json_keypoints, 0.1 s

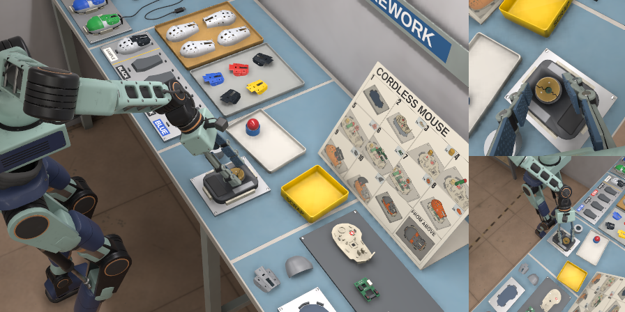R 431 -342 58, 42 -36 -83, -64 -77 1, 55. Camera -140 -1243 1334, 35 56 -75, 85 -53 0
{"arm": {"points": [379.9, -298.0, 157.2, 454.7, -313.1, 57.3, 406.9, -370.6, 58.2]}}

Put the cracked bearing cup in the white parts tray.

{"arm": {"points": [379.9, -298.0, 157.5, 447.7, -321.5, 57.7, 414.0, -362.1, 58.3]}}
